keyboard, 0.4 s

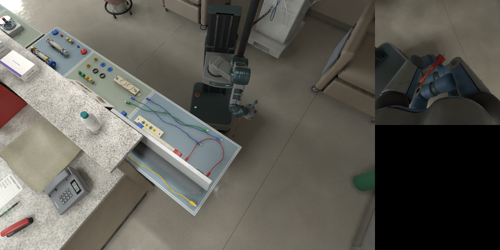R 461 1492 784, 56 73 38, -1 47 -88, 4, tips 0 -17 163, -17 0 125, 0 6 153, 23 0 95. Base. Camera 2247, -3 91 41, 100 3 0

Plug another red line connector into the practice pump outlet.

> r28 x4
